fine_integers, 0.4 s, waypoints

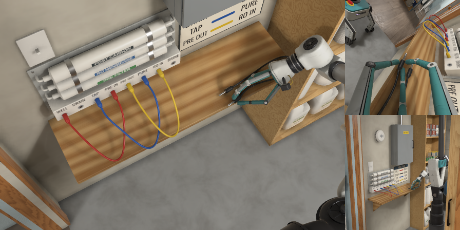R 547 -362 795, 16 77 -61, 91 12 40, 20, tips 0 -16 200, 14 8 200, -14 9 199. Base. Camera 61 162 2092, 37 -21 -90, -49 -87 0
54711,-36182,79534,-14841,-20576,-11377,1975,0,-1647,19978,1374,828,19975,-1359,900,19940,0,0,0

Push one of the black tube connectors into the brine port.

54700,-36134,79268,-14847,-20574,-11360,0,0,-753,19718,357,207,19691,-563,298,19651,1,5,0
